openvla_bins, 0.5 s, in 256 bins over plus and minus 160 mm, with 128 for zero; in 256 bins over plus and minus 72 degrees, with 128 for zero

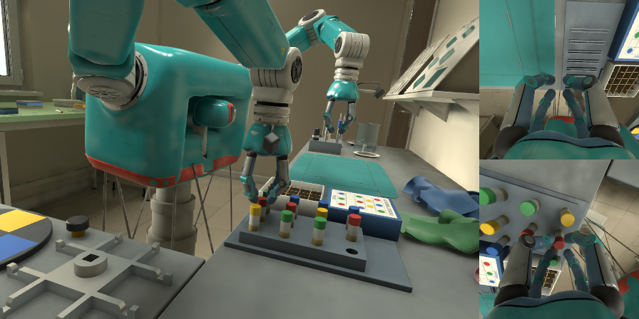R 41 61 526, -8 97 22, -66 -22 72, 24, tips 0 -19 123, 20 0 123, 0 19 123, -20 0 123. L 266 -84 812, -10 97 22, 47 24 -85, 21, tips 0 17 123, 17 0 123, 0 -17 123, -17 0 123. Base. Camera 250, 8 -97 -22

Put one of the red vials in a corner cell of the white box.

127 133 129 128 128 128 0 128 130 127 122 128 128 128 126 128 135 128 128 128 128 128 128 128 128 42 128 128 128 128 128 128 128 128 128 128 128 128 128 128 128
